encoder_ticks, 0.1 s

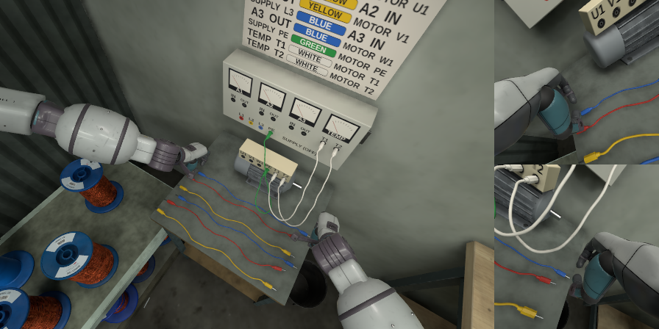R joints 74 59 -77 110 34 -60 64, 694 -265 49, 0 0 -100, 100 -2 0, 8, tips 24 38 133, 27 78 136, 9 55 93. L joints 109 52 -122 109 35 -49 86, 702 241 43, 0 0 -100, -100 0 0, 7, tips 24 -38 133, 26 -78 135, 9 -54 92. Torso joints 505. Base. Camera 336 -116 879, 49 20 -85, 49 -87 8
2892,2714,1176,3300,2431,1364,2780,8,24,38,133,27,78,136,9,55,93,3291,2643,662,3286,2442,1496,3031,7,24,-38,133,26,-78,135,9,-54,92,505,0,0,2048

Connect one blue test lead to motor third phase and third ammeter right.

2872,2679,1170,3285,2386,1356,2816,8,24,38,133,26,78,136,9,55,93,3262,2619,658,3268,2402,1500,3071,8,24,-38,133,26,-78,135,9,-54,93,504,0,0,2048
